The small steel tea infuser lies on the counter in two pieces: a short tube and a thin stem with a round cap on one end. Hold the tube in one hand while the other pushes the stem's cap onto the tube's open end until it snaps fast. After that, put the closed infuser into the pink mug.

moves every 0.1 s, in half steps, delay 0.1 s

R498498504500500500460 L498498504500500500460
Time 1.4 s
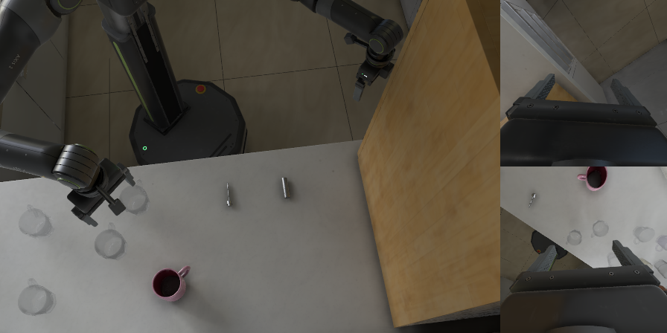C568 R411755335500600500437500423110e343709363 L573799435500600500563500577110e520745486

R504502504500502500460 L498500502498500500460
R514510502498504498460 L496500498496498500460
R532522502496508498500 L491502493494496503500
R551538502494514499460 L486504485493494505500
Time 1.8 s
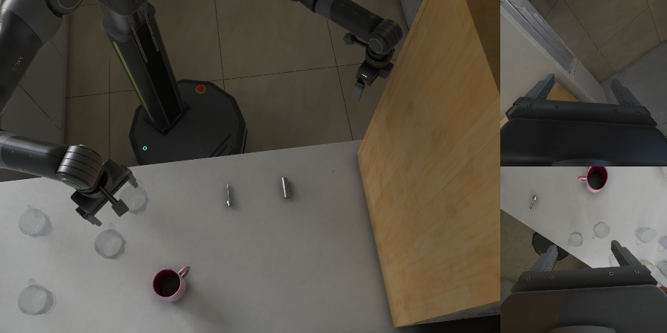C568 R413757335501600499435500424098e345712363 L573799434500600498563502578109e520746486

R569552504494520497460 L484508480489492505460
R582560509491522495500 L481508472483488508460
R588564516491522495500 L474510467479486510467
R591566520492522497500 L470510463477486511500
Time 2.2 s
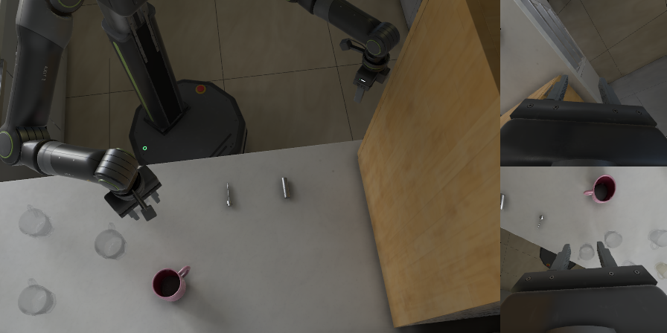C568 R429769336503600494424498435051e362737367 L569801428495599488556513582052e519747486

R590566526492522497500 L465510458475484511500
R588566530491522495500 L465512454475482511500
R588564532491522495500 L465512454473482511500
R587560536492520497500 L465512454473482511500
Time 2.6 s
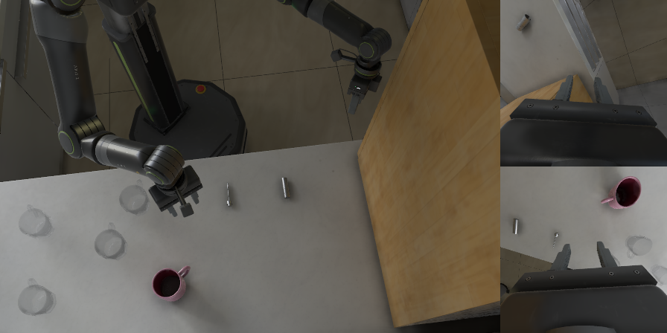C568 R449784341504599488414498449051e386757380 L562804418489594469544533584040e515750487

R587556540492518497500 L465512454473482513500
R585554543492518497500 L466512454473482513500
R586552547492518497500 L467512456473482511500
R588550550491518495500 L467510456473482511500
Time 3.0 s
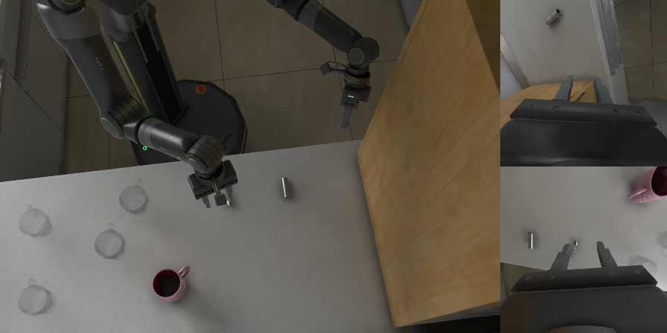C568 R469797350504598482407497462051e407766398 L554808407487585449528553580040e511753487

R587548554493518495500 L467510456473482511500
R589546556494518497500 L466508454473482511500
R589544558492518497500 L466508454473484511500
R587540560493518495500 L469510457475484511500
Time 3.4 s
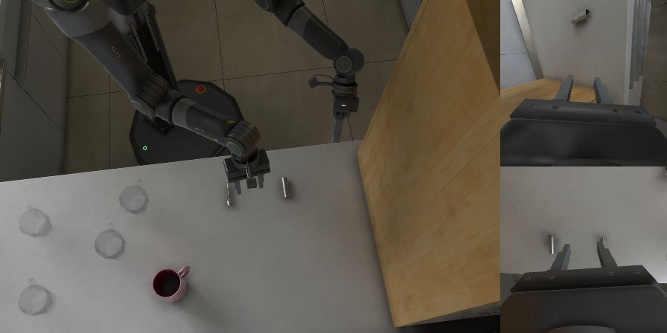C568 R489809362503597477403497476051e424766413 L547810396488571431512570570040e505757487

R581538559493516495500 L471506461477484511500
R575538554494514497500 L476504467481486508500
R562538545496512496500 L479504474485490508500
R544538531498508496500 L482504480487492506500
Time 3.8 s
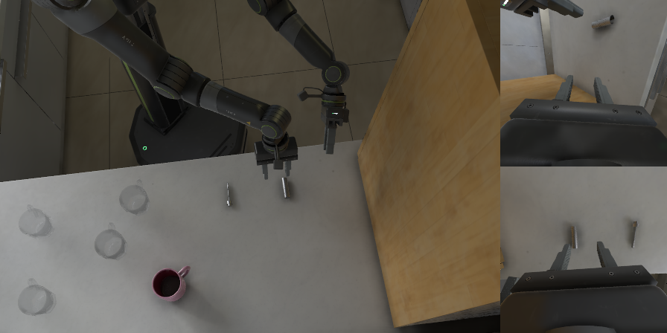C568 R507818374502596472401499488051e438760422 L542812387491558419499581559040e500758485

R524532517500504498500 L486500485490494503500
R507522505500502498500 L489500491494496503500
R498512502
R498504500 L496496498
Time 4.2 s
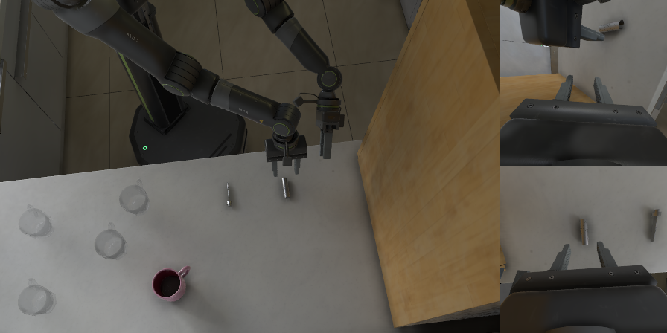C568 R512825378502596471400500491051e444756421 L540813384493553415494584553040e499758483

R498498500500500500500
hold
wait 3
L496496502
R494496501 L494494505
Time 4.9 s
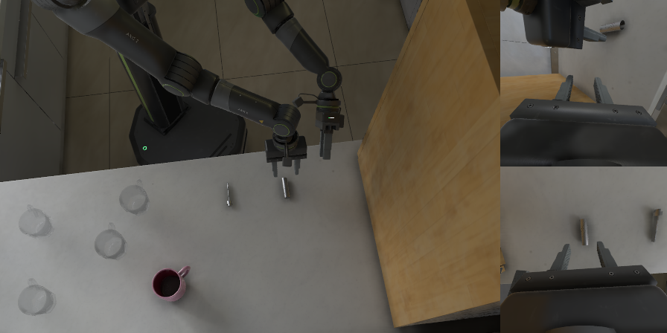C568 R513825378503596471400500491051e444756421 L540813384493553415494584553040e499758483

hold
hold
L496496502
R498498502
